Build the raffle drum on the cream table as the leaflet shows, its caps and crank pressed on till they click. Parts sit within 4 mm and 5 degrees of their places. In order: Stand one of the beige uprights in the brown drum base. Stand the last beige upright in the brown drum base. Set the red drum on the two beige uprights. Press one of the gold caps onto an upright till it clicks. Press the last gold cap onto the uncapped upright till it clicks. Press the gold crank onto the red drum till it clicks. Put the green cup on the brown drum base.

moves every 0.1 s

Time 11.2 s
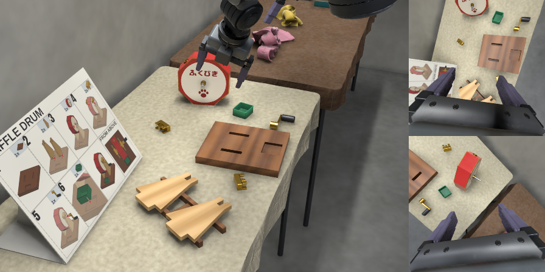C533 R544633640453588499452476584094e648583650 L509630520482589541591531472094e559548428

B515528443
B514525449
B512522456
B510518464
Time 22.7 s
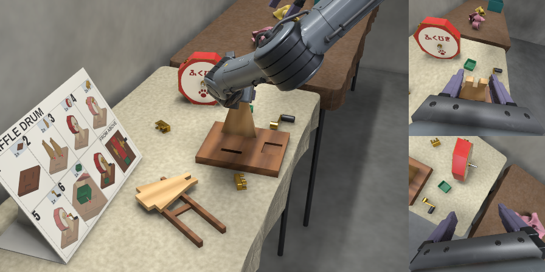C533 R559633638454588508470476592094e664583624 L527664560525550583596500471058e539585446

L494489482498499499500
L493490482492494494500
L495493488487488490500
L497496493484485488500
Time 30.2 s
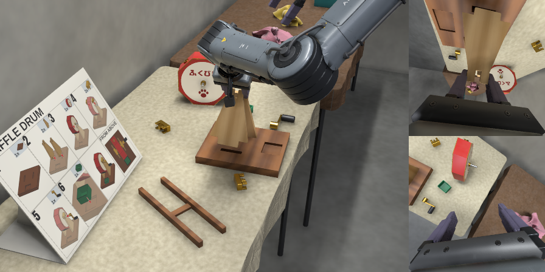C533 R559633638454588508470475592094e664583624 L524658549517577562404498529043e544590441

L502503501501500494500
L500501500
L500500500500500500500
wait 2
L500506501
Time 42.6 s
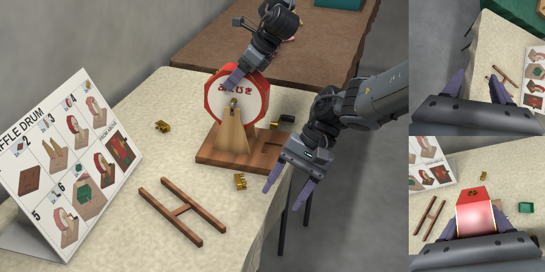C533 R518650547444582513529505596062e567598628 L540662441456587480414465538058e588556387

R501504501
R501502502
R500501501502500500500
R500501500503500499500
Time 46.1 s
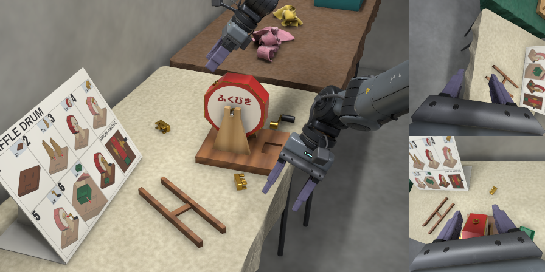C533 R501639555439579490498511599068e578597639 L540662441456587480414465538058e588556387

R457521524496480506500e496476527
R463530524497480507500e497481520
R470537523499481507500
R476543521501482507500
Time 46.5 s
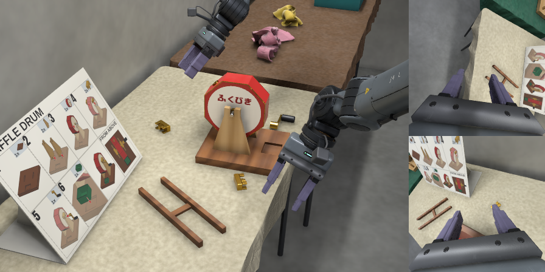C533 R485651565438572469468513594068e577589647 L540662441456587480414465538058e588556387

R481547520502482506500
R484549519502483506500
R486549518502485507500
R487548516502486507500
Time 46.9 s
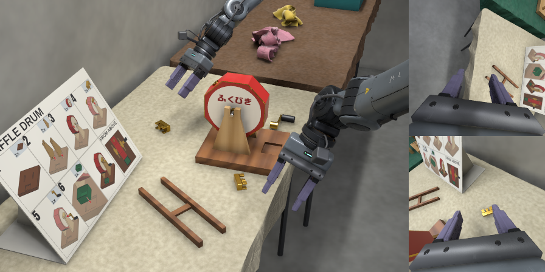C533 R477672573441567456445506583068e573590644 L540662441456587480414465538058e588556387

R488544512502487506500
R490533507502492504500
R493522503501496502500
R497512501500498501500
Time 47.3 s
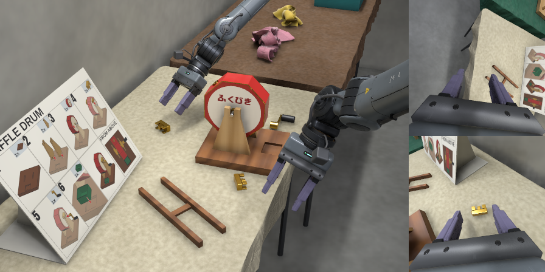C533 R473687576443564449434501575068e567594634 L540662441456587480414465538058e588556387

R498504501
hold
hold
hold
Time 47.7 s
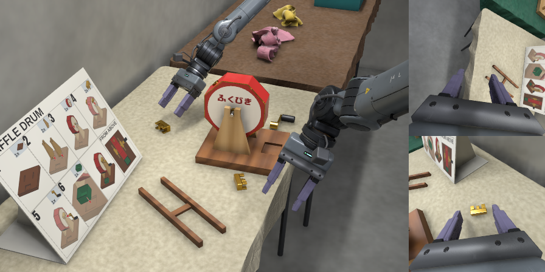C533 R472688577443564449433500574068e567594633 L540662441456587480414465538058e588556387

R495509497
R491519493501499500500
R489521490
R490520492
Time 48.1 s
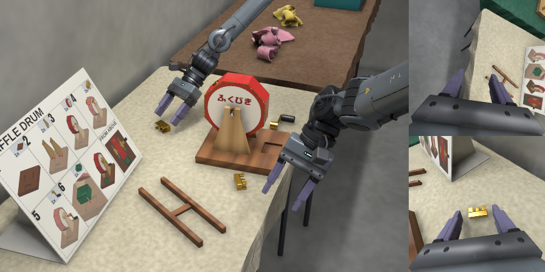C533 R469695574443564448432500574068e562597625 L540662441456587480414465538058e588556387

R492516495
R495512496
R498507498
hold
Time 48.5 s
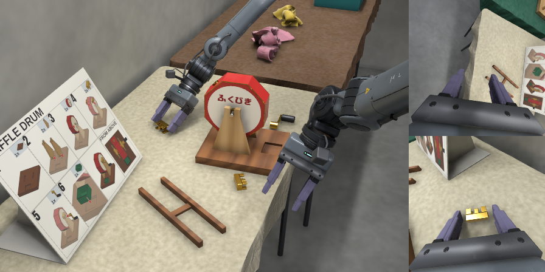C533 R467700572443564448433500574068e558598615 L540662441456587480414465538058e588556387

R500500501
R500500500500500499460
R500500500500500499460
R500500500500500500460
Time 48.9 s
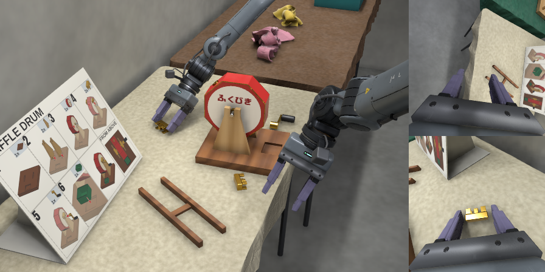C533 R467700572444565449433500574057e557598615 L540662441456587480414465538058e588556387

R500500500500500500460
R500500500500500500460
R500500500500500500490
R500500500500500500490
R500500500500500500490
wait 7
R500490500499501499500
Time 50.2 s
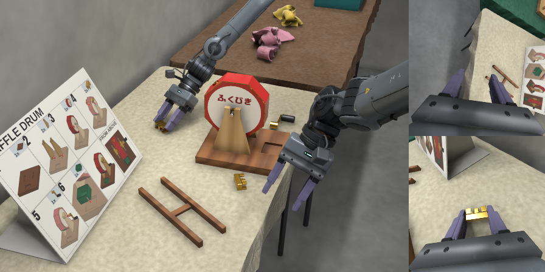C533 R467700572444565449433500574047e557598615 L540662441456587480414465538058e588556387

R502480500497504496500
R507473504494508491500
R514469505490512486500
R523467508488516483500
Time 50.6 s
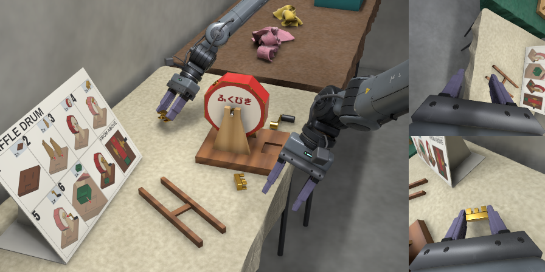C533 R470689573446568449443515581047e564595629 L540662441456587480414465538058e588556387

R531466510488517482500
R537466511488517482500
R539467511488518483500e535489532
R538471508487518483500
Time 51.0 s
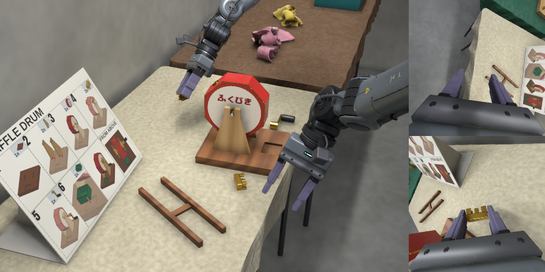C533 R485674579452573451474541587047e578590646 L540662441456587480414465538058e588556387

R536475504486517483500
R532478500486517483500 L500500500
R529481497485517483500
R526485493484517484500
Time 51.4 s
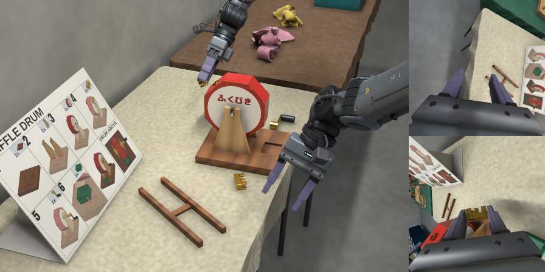C533 R498665580457575449506559581047e588586654 L540662441456587480414465538058e588556387

R524487491484517484500
R521489489484516483500
R520490487484516483500
R518491485483516483500
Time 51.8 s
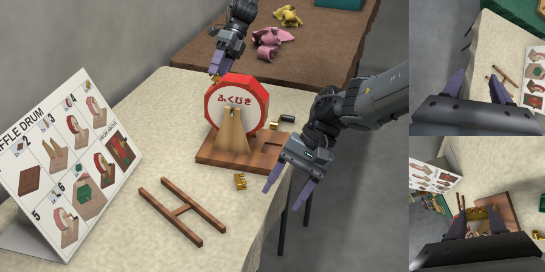C533 R510659575462571441545570556047e595585656 L540662441456587480414465538058e588556387

R518492485483515483500
R517493484483514483500
R515494484484514482500
R514494485484514481500
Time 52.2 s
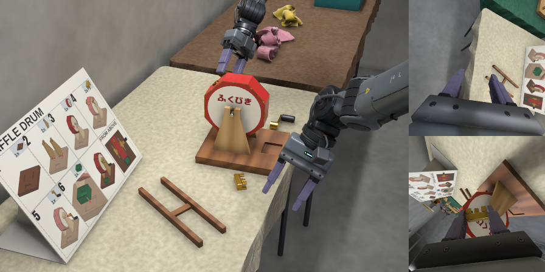C533 R516656569466566433569566529047e600586656 L540662441456587480414465538058e588556387

R514495486484513481500
R513496487484512481500
R512497488485512481500
R510498490485512480500
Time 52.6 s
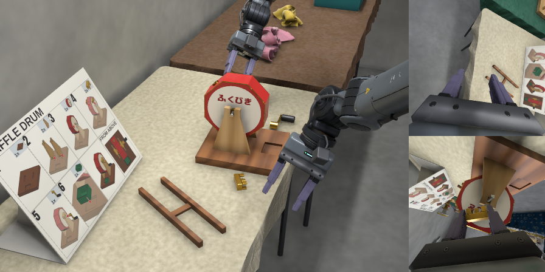C533 R523654563470557424591542497047e604589654 L540662441456587480414465538058e588556387

R509499491485511479500
R507501492486510480500
R505502495488509482500
R503503497491507486500
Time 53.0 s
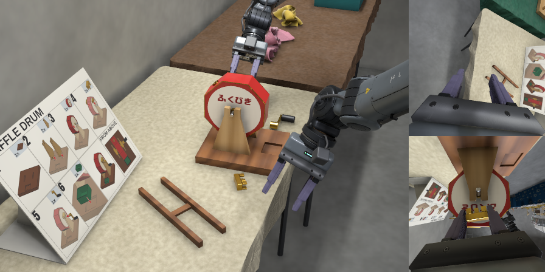C533 R526654560474549417597510476047e606592650 L540662441456587480414465538058e588556387

R501503499494504490500
R500501499496502495500
hold
hold
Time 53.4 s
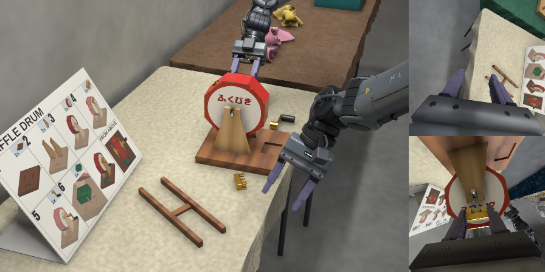C533 R526655559475546415596500472047e606593649 L540662441456587480414465538058e588556387

hold
hold
R501505499501500500500
R502510499
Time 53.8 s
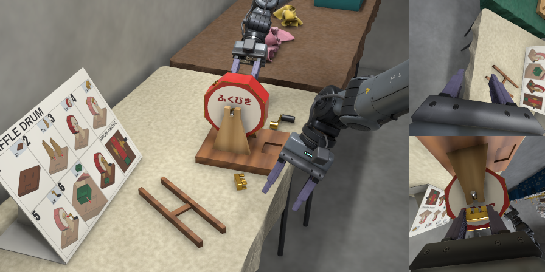C533 R527656559475547415596500472047e606593649 L540662441456587480414465538058e588556387

R501510499500501500500
R500507499
R499504499501500500500
R498501498
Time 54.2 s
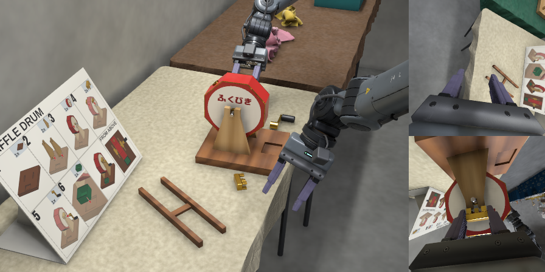C533 R527659559475548416596500471047e606595648 L540662441456587480414465538058e588556387

R499500497501500499500
R500500496502500499500
R500500497507500498500
R499500498513500496500
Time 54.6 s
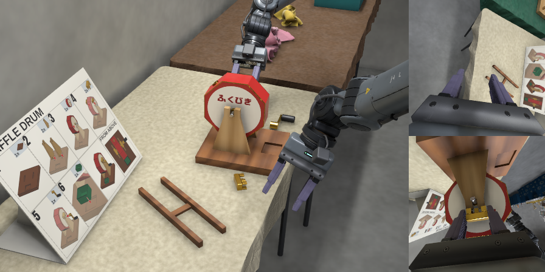C533 R527659557476555420596500471047e605595647 L540662441456587480414465538058e588556387

R499500499515500495500
R499500498515500495500
R500501498515500495500
R500501499514500496500
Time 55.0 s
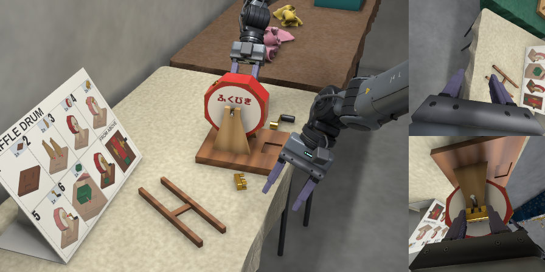C533 R526660557480573435596500471047e599595647 L540662441456587480414465538058e588556387

R500502500509500498500
R500504502503500499500
R501505502
R501505501
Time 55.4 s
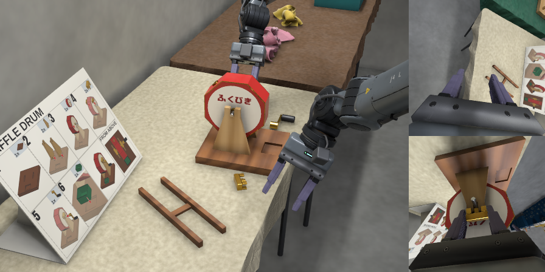C533 R526661557481577439596500471047e597595646 L540662441456587480414465538058e588556387

R501505500
R501506500
R502508501
R503510501
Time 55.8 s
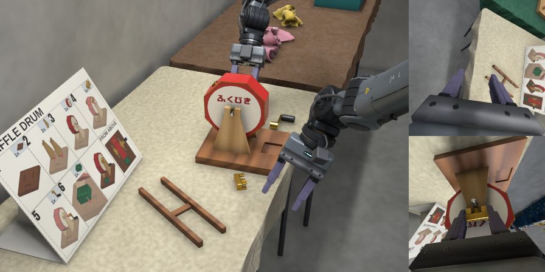C533 R526662557481576438596500471047e597596646 L540662441456587480414465538058e588556387

R504512501
R505514501
hold
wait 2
R503511501
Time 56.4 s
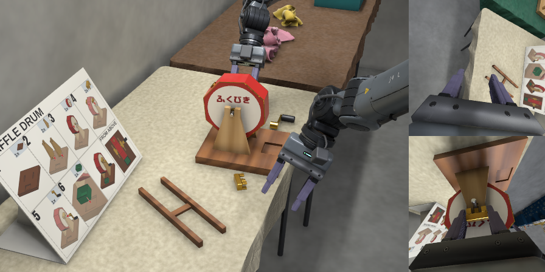C533 R526662557481575437596500471047e598595646 L540662441456587480414465538058e588556387

R502507500
R501503500
R501501500502500499515
R501500500
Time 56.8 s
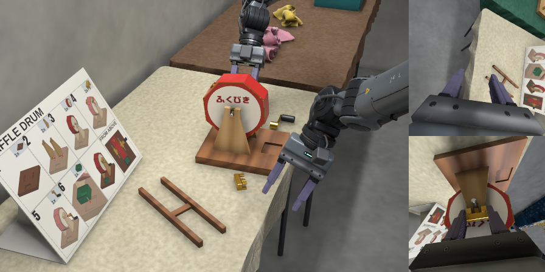C533 R526662557481576438596500471047e597596646 L540662441456587480414465538058e588556387

hold
R500500501
hold
hold
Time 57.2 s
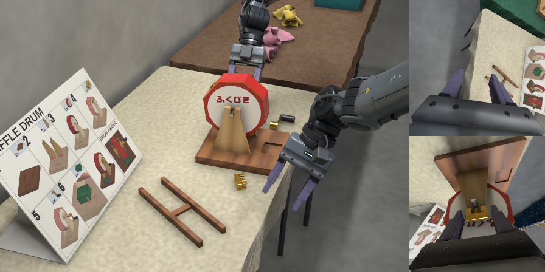C533 R526662557481576438596500471062e597596646 L540662441456587480414465538058e588556387

hold
hold
R503490507501500500500 L497508510503505498500
R506482516503499501500 L494516522506511495510
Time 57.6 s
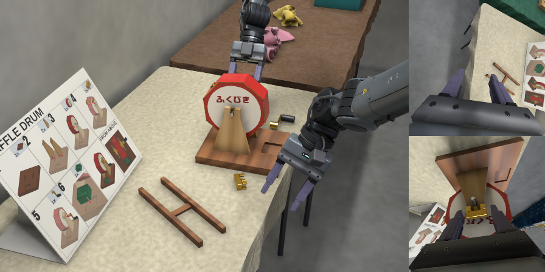C533 R527659559481577439596501471062e597595647 L539664444457589485416466541058e588556387

R508486525512499504500 L491522534510516494500
R509496530521499506500 L490527541513520493500
R507507538525499509500 L489529544513523492500
R500513548526499512500 L487528547512524492500e475523517
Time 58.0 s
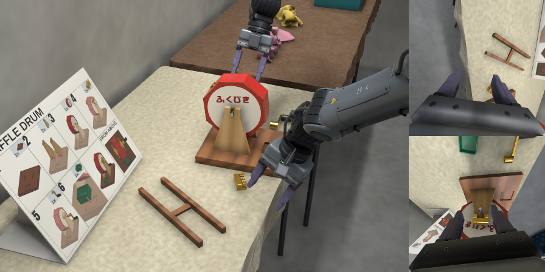C533 R530659574472589465595520476062e599588654 L534676462466593514428465560068e582564391

R498513554526498514500 L485524550509524491500
R497509554525496515500 L485519550504525490500
R498505550525494514500 L486513547499524488500
R500501543524493511500 L486508543495523486500
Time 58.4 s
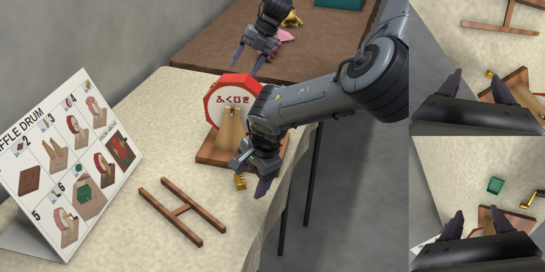C533 R529662597454589496589546495062e606579661 L528684483490596526449472581068e566576404

R500498530519495506500 L486503538491522484500
R500498517513496503500 L487500535489521484500
R500498508507498502500 L488500532490520484500
L491502528492518484500
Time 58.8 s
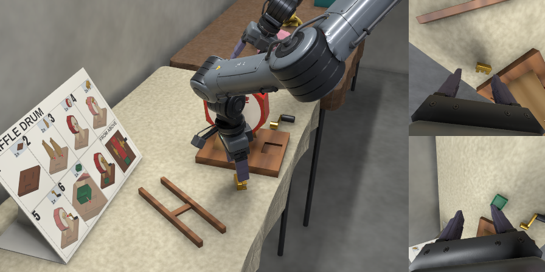C533 R529661603450586509587550508062e607575663 L522684498520597512473494596068e544582430

R500500500500500500500 L494504521495513488500
L497506513497508493500
L500506505498504496500
hold
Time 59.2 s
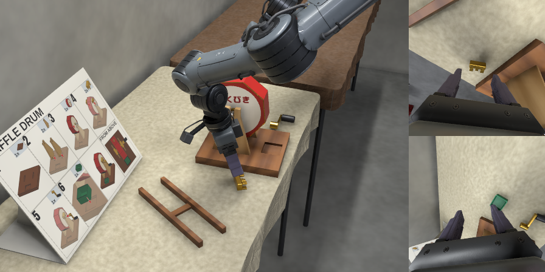C533 R529661603450586509587549508062e607576663 L521686503531595505483500599068e536583448

hold
hold
hold
hold
L502512501
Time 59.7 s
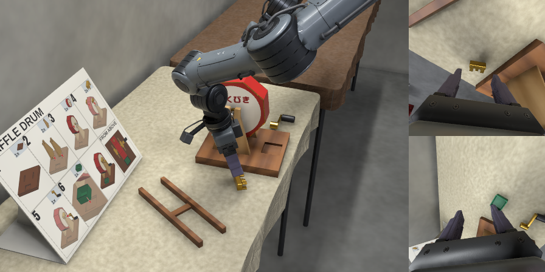C533 R529661603450586508587549508062e607576663 L521686503530595505483500599068e536583448

L504524501
L506528502
L505525501
L504521500
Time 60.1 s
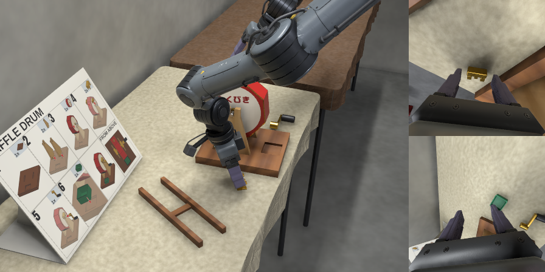C533 R529661603450586509587549508062e607576663 L523697504531595505483500599068e538587454

L503515500
L501508500
hold
hold
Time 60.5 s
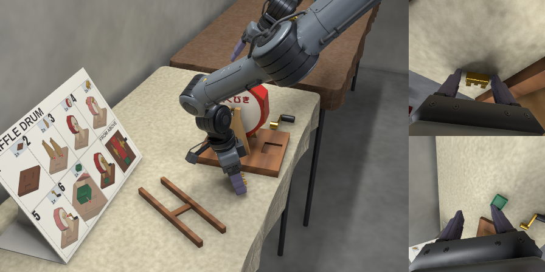C533 R529661603450586508587549508062e607576663 L524701504530595505483500599068e539589457

L500500500500500500460
L500500500500500500460
L500500501500500500460
hold
L500500500500500500460
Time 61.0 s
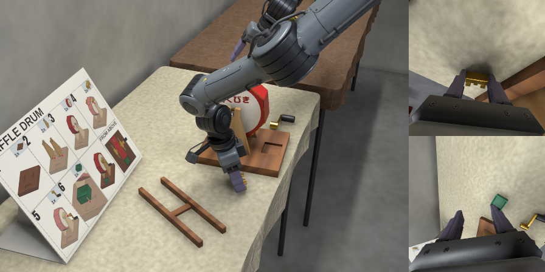C533 R529661603450586508587549508062e607576663 L524701504530595505483500599047e539589457

L500500499500500500460
L500500499500500500490
L500500500500500500490
L500500500500500500490
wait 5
L500492501502502502500
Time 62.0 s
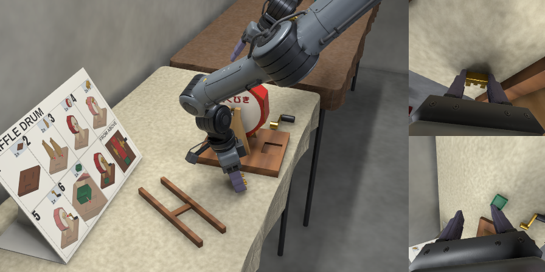C533 R529661603450586508587549508062e607576663 L524701504530595505483500599047e539589456

L499485502505504503500
L496484502510508507500
L494483504516512511500
L491476506519515514500
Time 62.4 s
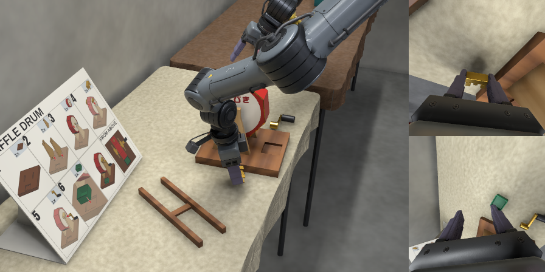C533 R529661603450586508587549508062e607575663 L522696505523596513493488599047e540586442

L487467508520516516500e507482453
L484458513520516516500
L485454516520517514500
R500500500 L491459520520519511500
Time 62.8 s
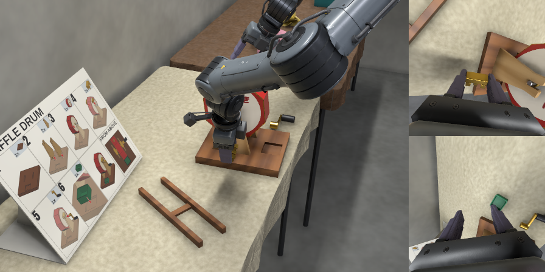C533 R529661603450586508587549508062e607576663 L516677510506591541526459587047e544578425

L497466523520521509500
L502472524520521509500
L504476524520520509500
L505480522521519509500
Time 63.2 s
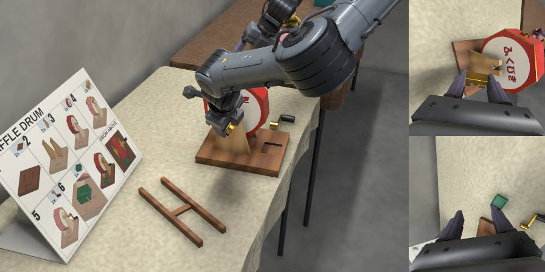C533 R529661603450586508587549508062e607576663 L516666519509579561554444563047e544575421

L505482520521519510500
L505485517522518511500
L504488515522516512500
L504490513523514513500
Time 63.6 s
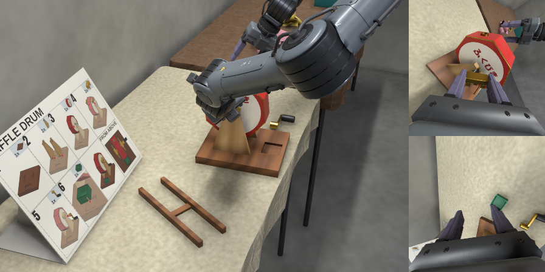C533 R529661603450586508587549508062e607576663 L518658528519555581578442521047e545576422

L503491511523513514500
L503493508523511515500
L502494506524510515500
L503496505525508515500
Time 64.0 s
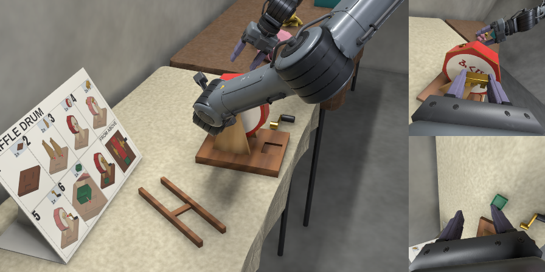C533 R529661603450586508587549508062e607576663 L519654532525529592591460488047e545581426

L501496505524506516500
L502497503523505516500
L501497501522503515500
L500499501517501511500
